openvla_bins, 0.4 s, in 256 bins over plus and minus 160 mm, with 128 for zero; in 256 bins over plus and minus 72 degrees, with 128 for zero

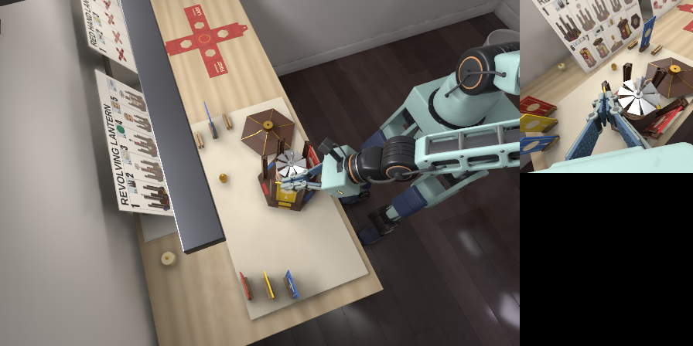R 75 27 783, -68 19 71, 17 -90 40, 2. Base. Camera 893, -3 -42 -91

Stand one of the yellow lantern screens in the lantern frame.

128 129 130 128 128 128 31 128 128 128
